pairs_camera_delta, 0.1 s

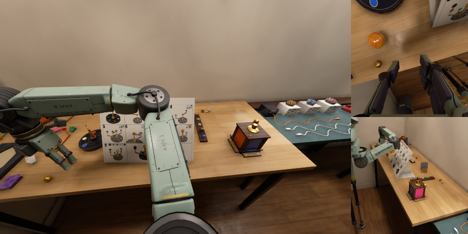R -418 163 434, 1 78 62, 97 13 -18, 42. Base. Camera 515, 0 -79 -62

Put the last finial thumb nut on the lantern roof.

position x=-55 y=+15 z=+0 rotation rx=+0.0 ry=-7.0 rz=-4.9 | base forward=+0 left=+0 turn_left=+0.0
